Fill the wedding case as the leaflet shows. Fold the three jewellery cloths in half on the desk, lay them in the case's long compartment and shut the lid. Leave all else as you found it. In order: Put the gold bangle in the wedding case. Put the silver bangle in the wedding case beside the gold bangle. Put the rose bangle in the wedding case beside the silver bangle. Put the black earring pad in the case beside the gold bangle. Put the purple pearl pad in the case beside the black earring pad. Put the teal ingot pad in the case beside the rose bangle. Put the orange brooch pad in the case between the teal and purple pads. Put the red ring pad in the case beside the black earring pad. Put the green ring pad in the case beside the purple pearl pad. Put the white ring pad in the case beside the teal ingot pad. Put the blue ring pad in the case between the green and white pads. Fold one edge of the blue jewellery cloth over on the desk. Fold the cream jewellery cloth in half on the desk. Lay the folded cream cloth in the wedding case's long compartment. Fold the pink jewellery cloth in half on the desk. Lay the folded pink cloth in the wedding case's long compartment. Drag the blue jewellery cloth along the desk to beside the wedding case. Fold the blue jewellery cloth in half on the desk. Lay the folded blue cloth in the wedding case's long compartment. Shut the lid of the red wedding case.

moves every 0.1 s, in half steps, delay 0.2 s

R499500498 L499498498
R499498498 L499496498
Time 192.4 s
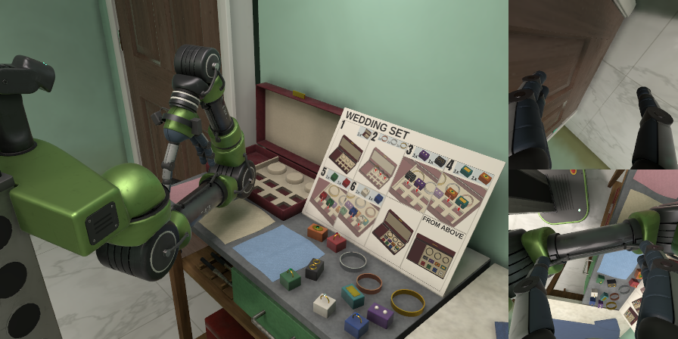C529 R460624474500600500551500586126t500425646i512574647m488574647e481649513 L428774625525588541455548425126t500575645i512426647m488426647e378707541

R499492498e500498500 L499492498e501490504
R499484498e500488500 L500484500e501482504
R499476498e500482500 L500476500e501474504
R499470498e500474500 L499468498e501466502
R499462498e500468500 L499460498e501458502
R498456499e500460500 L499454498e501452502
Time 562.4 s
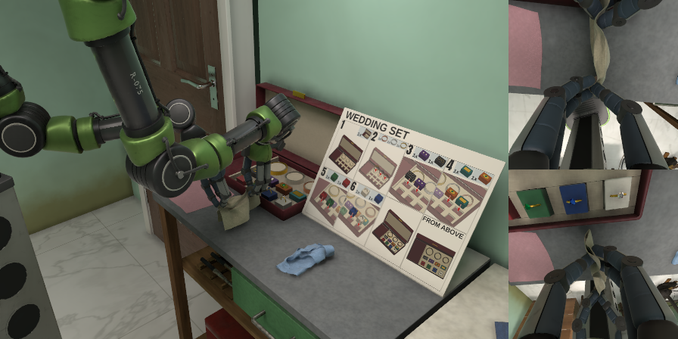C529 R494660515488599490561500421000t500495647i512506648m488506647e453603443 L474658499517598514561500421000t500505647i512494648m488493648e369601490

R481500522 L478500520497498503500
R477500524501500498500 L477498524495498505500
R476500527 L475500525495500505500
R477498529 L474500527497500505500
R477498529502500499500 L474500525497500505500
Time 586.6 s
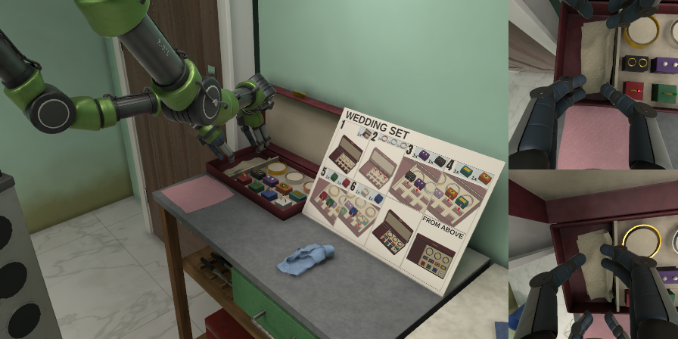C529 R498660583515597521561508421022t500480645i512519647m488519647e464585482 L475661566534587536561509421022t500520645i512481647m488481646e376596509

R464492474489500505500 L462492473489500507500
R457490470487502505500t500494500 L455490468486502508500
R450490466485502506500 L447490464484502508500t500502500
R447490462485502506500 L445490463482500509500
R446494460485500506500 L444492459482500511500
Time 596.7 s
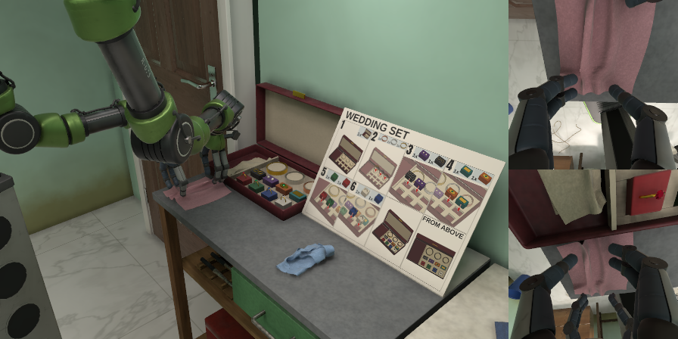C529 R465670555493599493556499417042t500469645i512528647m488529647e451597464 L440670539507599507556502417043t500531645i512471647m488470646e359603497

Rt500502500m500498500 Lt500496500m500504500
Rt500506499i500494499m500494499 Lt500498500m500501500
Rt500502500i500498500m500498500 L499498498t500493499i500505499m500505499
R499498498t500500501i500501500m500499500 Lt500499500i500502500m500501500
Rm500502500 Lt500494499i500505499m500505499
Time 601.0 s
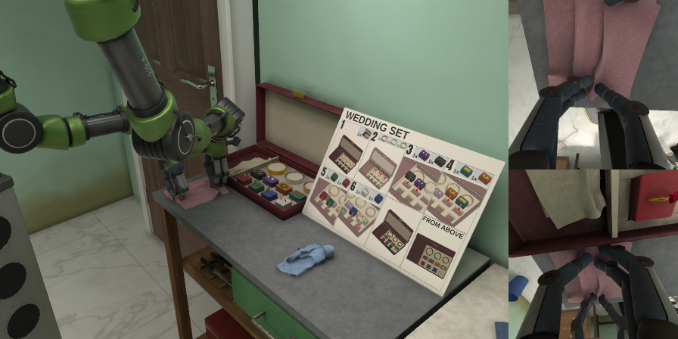C529 R465675554494600492558497418004t500491645i512516648m488507647e452597465 L441675538507600506558501418005t500510645i512492647m488483647e360603497

Rt500505500i500493499 L501502498t500495500i500506500
Rt500505500i500494500 Lt500494500
Ri500495500 Lt500493497i500508497m500505499
R499504496i500494500 Lt500488493i500514493m500511496
Ri500493499 Lt500483490i500518491m500514495
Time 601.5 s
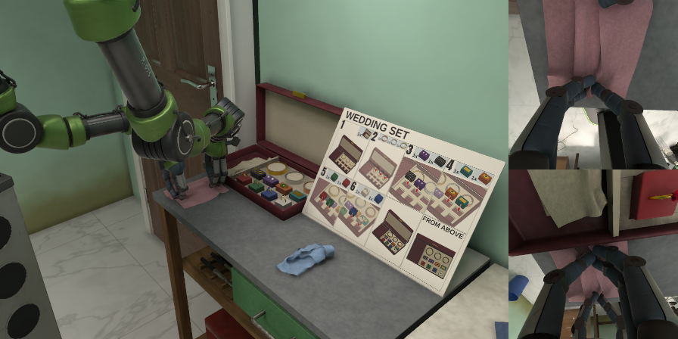C529 R465675554494600493558498418000t500495647i512507647m488504648e451597465 L442675538508600506558500418000t500505647i512494649m488484647e360603498

Rt500509495i500494497m500491496
Rt500515492i500490495m500487494 Lt500485492m500507498
Rt500519490i500487493m500484492
R498504499
hold
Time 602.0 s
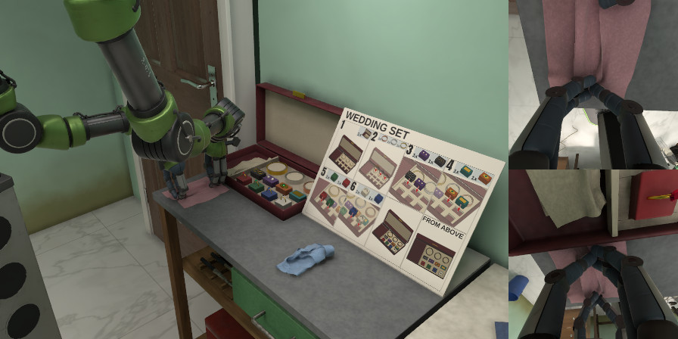C529 R465675554494600493558498418000t500497646i512505647m488503648e451597465 L442675538508600506558500419000t500503645i512495648m488491645e360603497

hold
R498500499 L498500501
R498496499 L498496501
R498492499499500502500 L498490501
R499484498 L499484498502500499500
R499478498 L499478498
R499474496 L499476496
R497474497 L499474498501500498500
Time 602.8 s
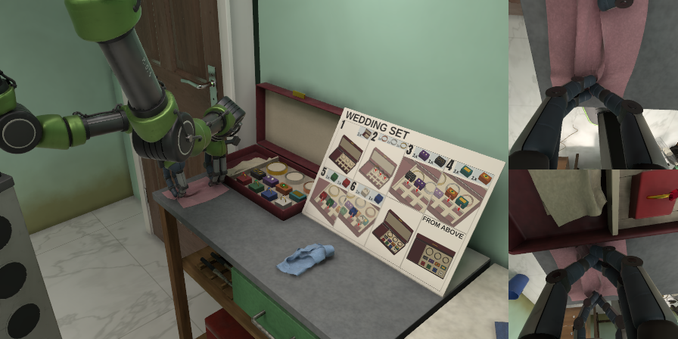C529 R465674554493599492558498418000t500499645i512504646m488503648e452597465 L442674538508600506558500419000t500503645i512495648m488491645e359603497

R498474499498500501500 L499476498
R498476499 L500476500
R500478500499500502500 L500478500
R499484498t500496500i500500501m500501499 L500484500
R499488498 L499490498
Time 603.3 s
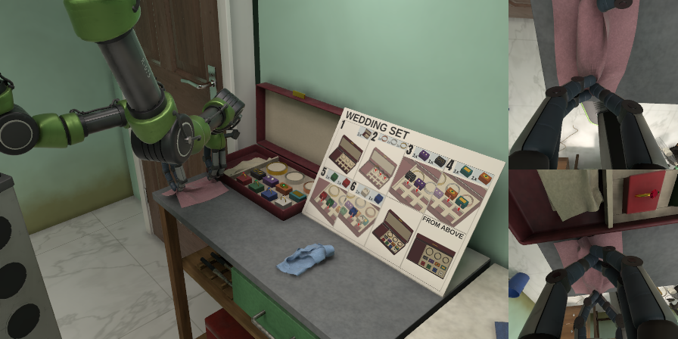C529 R465668554492599491558497418000t500499645i512504646m488503648e451597464 L442668538509599507558500418000t500503645i512495648m488491645e358603496

Rt500497500m500501499 L499494498
Ri500499499
Rt500501500m500499499
Ri500499499
Rt500502499
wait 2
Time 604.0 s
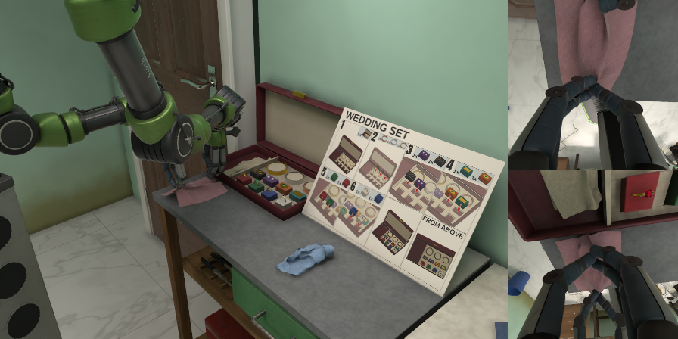C529 R465667554491599491558498418000t500496645i512504646m488504646e451597463 L442667538509599507558500418000t500503645i512495648m488491645e358603496

hold
Rm500498499
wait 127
R498500499502496499500t500499500i500500499m500500499 L498498499501500498500
R498502499501492498500t500491501i500508501m500508501 L498498499503500495500
R495506497503488495500t500481501i500518501m500518501 L498498499506500492500
R493508498505484495500t500479500i500521500m500521500 L498500499506500492500
R493512498505486497500 L497500497507500494500
R495512497505490497500 L499498498505500495500
R497514497
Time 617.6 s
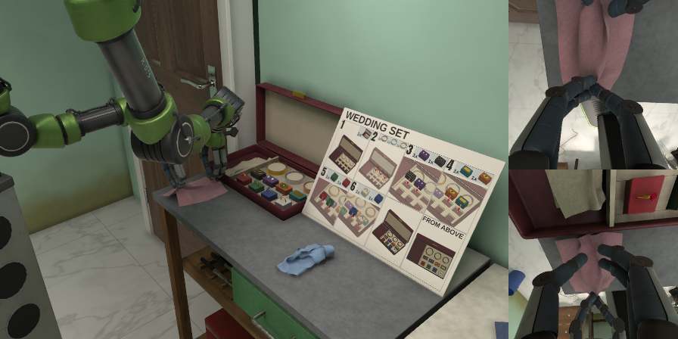C529 R464668554494600492563498422022t500480646i512518647m488518647e451598463 L442666538512599509558501418000t500503645i512495648m488491645e356604495

R497514497
R499516498500498500500
R499514498
R499514498
R498514499 L499500498
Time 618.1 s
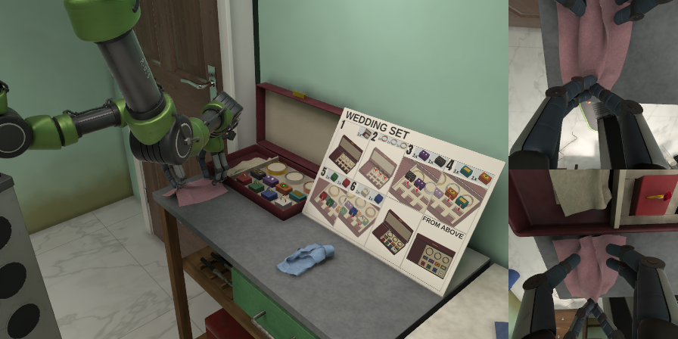C529 R464671554496600494567498425037t500473645i512526646m488526646e451598463 L442666538515598512558501418000t500503645i512495648m488491645e355604494

R498512499
R498508499
hold
hold
hold
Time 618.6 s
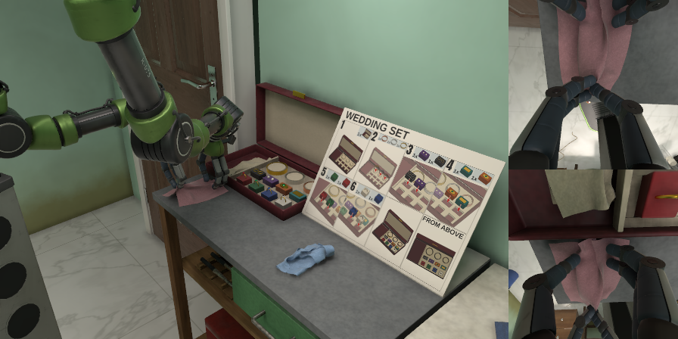C529 R464674554496600494567499426037t500472645i512526646m488526646e451597464 L442666538515598511558501419000t500503645i512495648m488491645e355604494

hold
hold
R499500498t500500501
R499502498
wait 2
R499500498
R498502499t500499500
